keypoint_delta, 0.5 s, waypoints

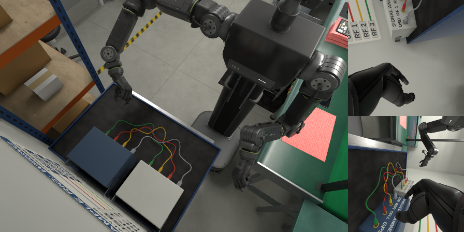R -214 800 450, -32 63 -71, 91 0 -41, 22, tips 13 16 105, 12 63 105, 5 37 62, -8 34 55, -18 33 50. L 295 824 98, 42 57 -71, 86 0 51, 13, tips 13 -21 104, 12 -57 106, 5 -36 62, -8 -33 56, -18 -33 49. Base. Camera 958, 2 90 43, 100 -3 0

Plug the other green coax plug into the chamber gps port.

done
